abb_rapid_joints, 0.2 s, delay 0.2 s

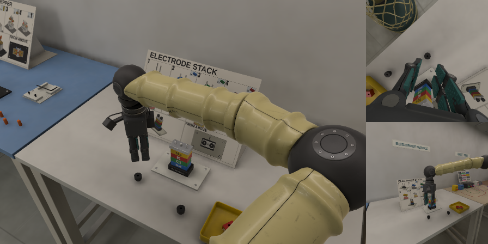R joints 112 21 76 107 108 79 -49, 644 81 129, 0 -1 -100, 77 64 0, 36. Torso joints 580. Base. Camera 200 -351 744, 65 41 -64, 54 -84 1
MoveAbsJ [111.6,21.5,75.7,106.9,107.5,79.2,-48.7], vmax, fine, tool0;
g_MoveTo 35.6;
Set_torso [580.0];
Set_base [0.0,0.0,0.0];

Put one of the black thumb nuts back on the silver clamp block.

MoveAbsJ [107.1,20.5,74.6,108.7,102.5,76.7,-57.6], vmax, fine, tool0;
Set_torso [580.8];
Set_base [0.1,0.0,0.0];
